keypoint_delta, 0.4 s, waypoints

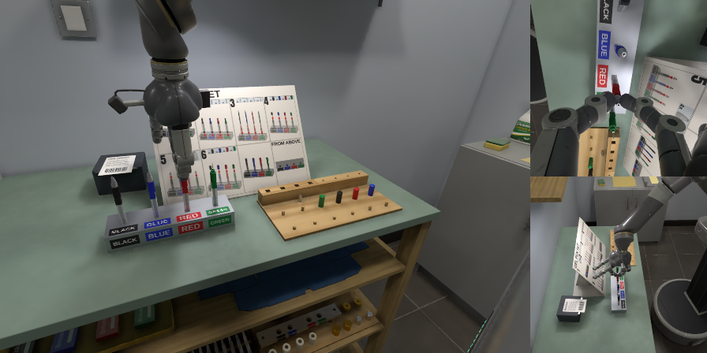R -167 238 498, -4 100 8, -43 -9 90, 4, tips 0 -16 176, 30 125 157, 0 11 177, -30 125 157. Camera 389, 1 46 89, 100 -3 0

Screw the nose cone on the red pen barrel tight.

R492502501502500503538501496t500513495m500483493r500501501
